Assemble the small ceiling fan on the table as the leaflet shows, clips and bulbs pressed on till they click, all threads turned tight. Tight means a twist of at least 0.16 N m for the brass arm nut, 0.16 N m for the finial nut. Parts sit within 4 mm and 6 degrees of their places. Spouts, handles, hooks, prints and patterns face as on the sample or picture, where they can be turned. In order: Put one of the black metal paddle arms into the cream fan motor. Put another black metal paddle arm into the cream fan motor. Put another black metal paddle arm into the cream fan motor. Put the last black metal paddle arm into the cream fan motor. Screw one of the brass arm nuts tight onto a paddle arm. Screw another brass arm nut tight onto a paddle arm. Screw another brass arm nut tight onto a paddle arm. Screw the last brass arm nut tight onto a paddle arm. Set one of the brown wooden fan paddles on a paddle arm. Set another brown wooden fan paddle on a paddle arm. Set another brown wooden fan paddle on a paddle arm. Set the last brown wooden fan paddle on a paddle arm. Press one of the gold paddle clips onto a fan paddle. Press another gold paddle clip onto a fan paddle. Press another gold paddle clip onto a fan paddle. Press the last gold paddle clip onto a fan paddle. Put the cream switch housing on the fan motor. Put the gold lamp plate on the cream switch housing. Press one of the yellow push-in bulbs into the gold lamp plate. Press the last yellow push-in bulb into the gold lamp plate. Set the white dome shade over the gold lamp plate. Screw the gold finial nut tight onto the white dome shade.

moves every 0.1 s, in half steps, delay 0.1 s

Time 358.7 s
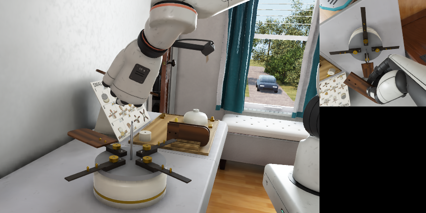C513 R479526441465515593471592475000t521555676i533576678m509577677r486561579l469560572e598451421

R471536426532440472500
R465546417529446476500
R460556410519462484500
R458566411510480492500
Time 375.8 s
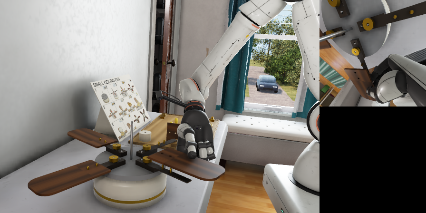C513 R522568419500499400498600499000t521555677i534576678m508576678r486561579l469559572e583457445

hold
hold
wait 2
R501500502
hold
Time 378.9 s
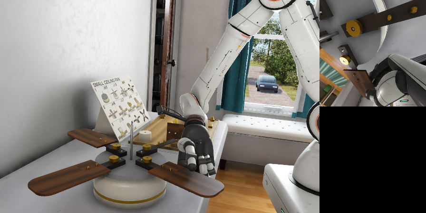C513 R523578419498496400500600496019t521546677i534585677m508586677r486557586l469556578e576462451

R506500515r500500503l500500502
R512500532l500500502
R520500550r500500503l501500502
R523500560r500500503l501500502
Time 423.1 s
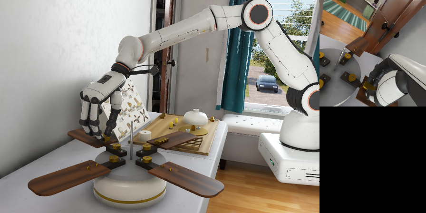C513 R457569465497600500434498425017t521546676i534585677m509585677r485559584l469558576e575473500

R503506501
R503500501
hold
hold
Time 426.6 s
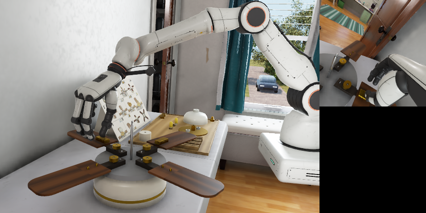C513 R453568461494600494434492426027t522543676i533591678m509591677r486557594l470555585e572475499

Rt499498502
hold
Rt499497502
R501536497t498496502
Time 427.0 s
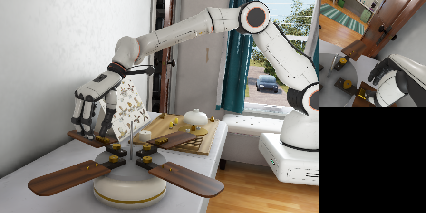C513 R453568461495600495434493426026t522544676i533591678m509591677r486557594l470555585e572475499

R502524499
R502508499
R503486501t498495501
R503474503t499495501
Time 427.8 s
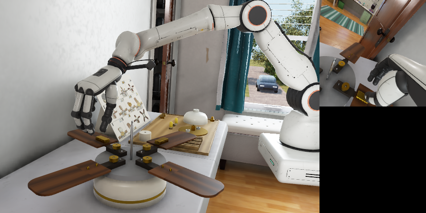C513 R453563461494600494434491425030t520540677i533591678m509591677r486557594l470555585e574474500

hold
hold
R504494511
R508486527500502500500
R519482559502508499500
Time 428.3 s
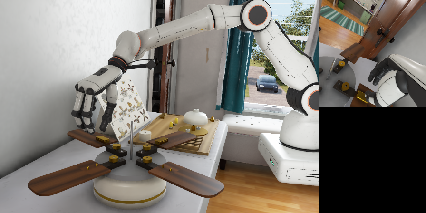C513 R453562462494600493434491425028t521542676i533591678m509591677r486557594l470555585e574473500

R529482594502512499500
R534486620502514499500
R537492625501514497500
R538496629501516497500
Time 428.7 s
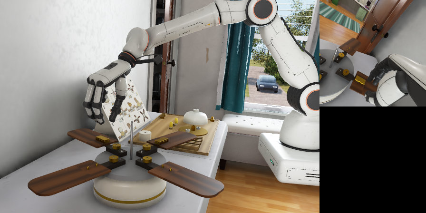C513 R458559480493600495428492431028t521542676i533591678m509591677r486557594l470555585e581467506

R539496631501516497500
R540498628503516497500
R539502631503516497500
R538502629503516497500
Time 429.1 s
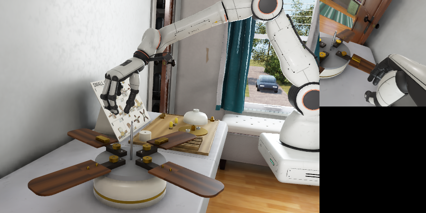C513 R467559507494600496420492440028t521542676i533591678m509591677r486557594l470555585e589463513

R539504631503514497500
R539504631503514497500
R537504627503516497500
R538506629503516497500
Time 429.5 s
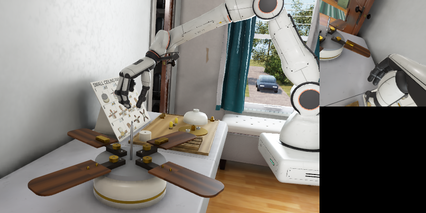C513 R475559535495600497414494449028t521542676i533591678m509591677r486557594l470555585e593462521

R537508627503516497500
R538510629503516497500
R538510629503516497500
R538510629502516499500
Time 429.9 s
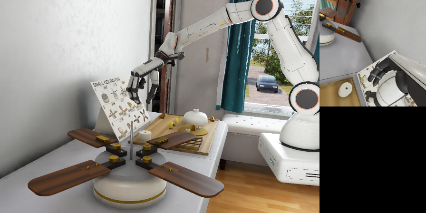C513 R483561563496600498408496460028t521542676i533591678m509591677r486557594l470555585e595463529

R538512629502516499500
R537514627503516497500
R537514625503516497500
R537516625502516499500
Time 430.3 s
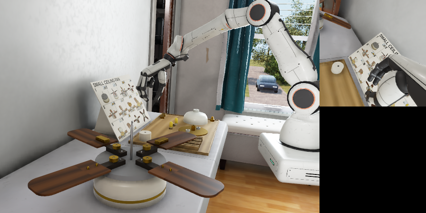C513 R491564591497600499404497471028t521542676i533591678m509591677r486557594l470555585e595468540

R537518627502516499500
R536522623501516497500
R536524623503516497500
R536530623504516499500
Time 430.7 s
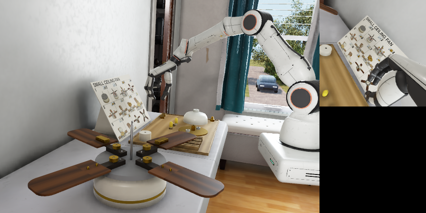C513 R500568619499600499401498483028t521542676i533591678m509591677r486557594l470555585e594476553

R536536619502516499500
R531544606502514499500
R526550587504510500500
R516544556504508500500
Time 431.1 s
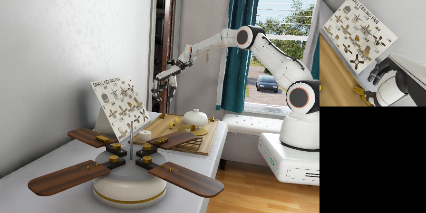C513 R508577645500600498400500495028t521542676i533591678m509591677r486557594l470555585e594491567

R509536529
R501520508
R499508498
hold
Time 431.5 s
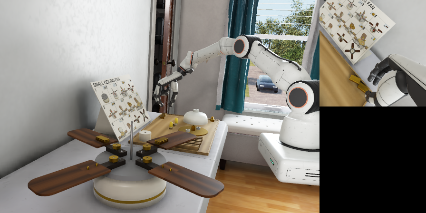C513 R510585653500600499400500498028t521542676i533591678m509591677r486557594l470555585e594499572

hold
R499496498
hold
R499500498500502500500
R496508495500506500500
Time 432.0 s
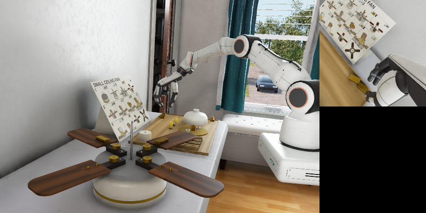C513 R510585653500600500400500498028t521542676i533591678m509591677r486557594l470555585e594498572

R491520493500508500500
R491536493500506500500
R494544496
R499536498
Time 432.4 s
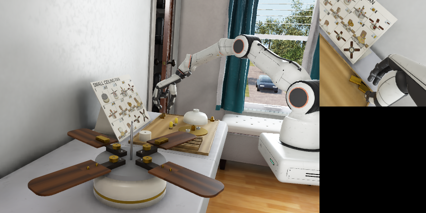C513 R508590653500600500400500503028t521542676i533591678m509591677r486557594l470555585e593499572

R504520499
R514510497
R521504498
R523498499
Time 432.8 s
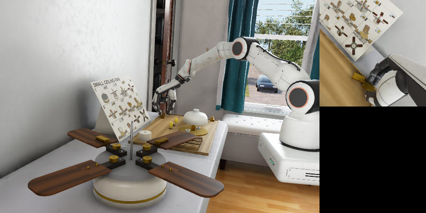C513 R508596652500600500400500503028t521542676i533591678m509591677r486557594l470555585e592501572

R523502498
R514504497
R506508498
hold
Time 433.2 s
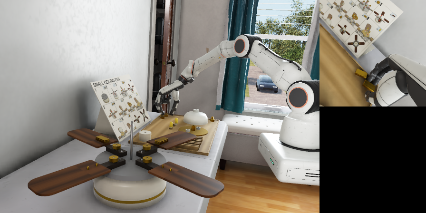C513 R513597652500600500400500503028t521542676i533592678m509591677r486557594l470555585e594498572

Rt500501500
Rt500506499i500497500m500498500r500500497l500500498
Rt501512497i500495498m500495498r500500496l501500496
R499502498t501513497i499494499r500500496
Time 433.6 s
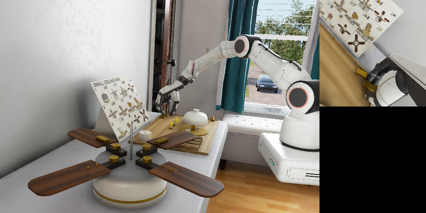C513 R513597652500600500400500503026t522543676i533590678m509590677r486557593l470555584e594499572

Rt501508498i500497499m500497499r500500496l501501496
Rt500503499m500499500r500500496l501501496
Rt500501500r500501496
Ri500500501m500499500r500501496l500501497
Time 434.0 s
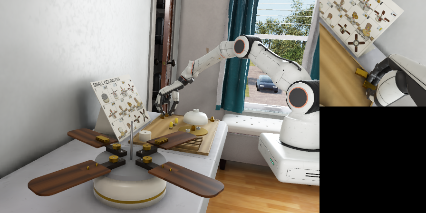C513 R512597652500600500400500503017t522549675i533587677m509588676r486557587l470556578e594499572

Rt500501500r500501496l500501497
Rr500501496l500501497
Rm500499500r500501497l500501498
Rt500501500r499502499
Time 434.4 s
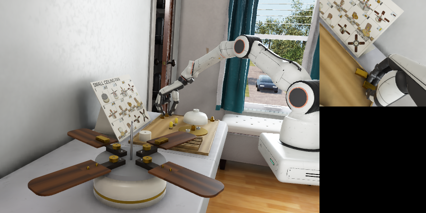C513 R512597652500600500400500503018t522548675i533587678m509588677r486558583l470558575e594499572

R501498497l500500501
R501496497m500499500r500501501
R501486497r500500501
R502472499t500502500
R502454499i500499499
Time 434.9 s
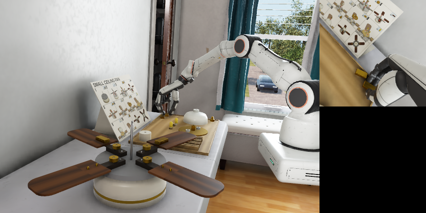C513 R512596652500600500400500503019t522548676i533588678m509587677r486559583l469558575e594498572

R502444499
R502450499
R501466497i500499500
R501482497
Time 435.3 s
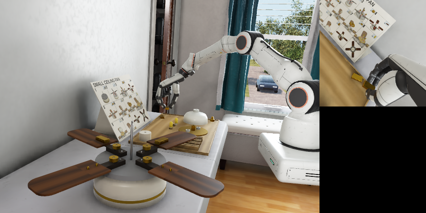C513 R512586652500600500400500503018t522548676i533587677m509587677r486559583l469558575e595495570

hold
hold
hold
R502498499t501502499
R501494497
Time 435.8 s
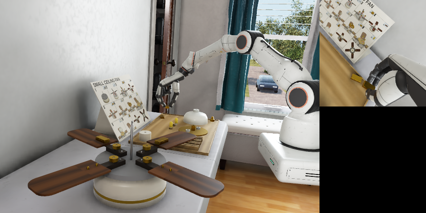C513 R512585652500600500400500503018t522548676i533587678m509587677r486559583l469558575e595494570

R502480493
R501460480t500502500
R501442448500496500500
R500434414500490500500
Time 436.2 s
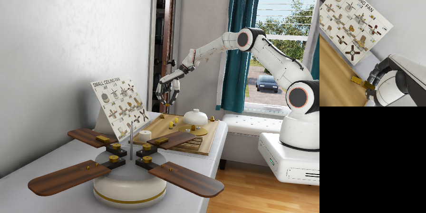C513 R512580650500600500400500503018t522548676i534587678m509587677r486559583l469558575e596491568

R498440391501488497500m500499500
R499452384500488496500
R500460375499486496500
R501464373497486497500t500503499m500498500
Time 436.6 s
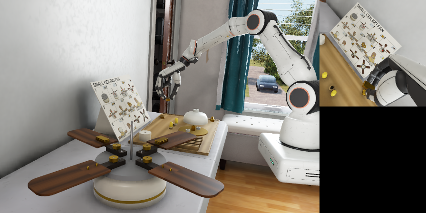C513 R512568626501600501400501494018t522548676i534587678m509587677r486559583l469558575e600474554

R499470371497486497500
R499474371497484497500i500498500
R499478371499484498500
R500480369499486498500
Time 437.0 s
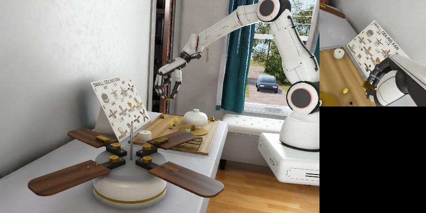C513 R511562599502600501401502483017t522548676i534587678m509587678r486559583l469558575e605462538

R501482371497486497500
R499482371497486497500
R499484371497486499500
R500486369497484499500
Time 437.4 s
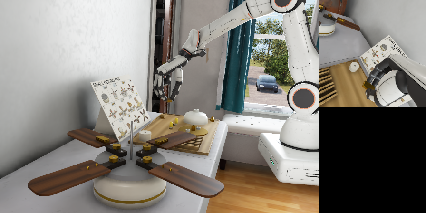C513 R510558571503600502404503473017t522548676i534587678m509587678r486559583l469558575e611455524

R501488371497486499500
R498490370497486499500
R499490371500486500500
R499492371498486501500
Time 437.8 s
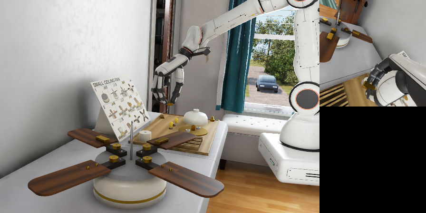C513 R510556543503600503407504463017t522548676i534587678m509587678r486559583l469558575e619452513

R501492373497486499500
R500494375497484499500
R498494370498484501500
R498496370496486501500
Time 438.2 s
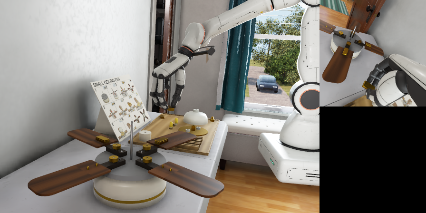C513 R509555515504600504412505453017t522548676i534587678m509587678r486559583l469558575e625451507

R499498373496486501500
R501498371496486501500
R501498371496486501500
R499500373496486501500
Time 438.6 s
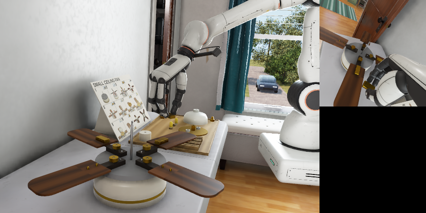C513 R509555487503600504417504444017t522548676i534587678m509587678r486559583l469558575e627450504

R498502376496486501500
R499504373497484503500
R499506373497486503500
R498508374496486501500
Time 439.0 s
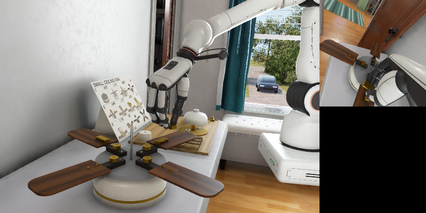C513 R508556460501600504424504435017t522548676i534587678m509587678r486559583l469558575e623451502

R498512374494486502500
R499516378494486502500
R499520395496488501500
R499522416496490501500
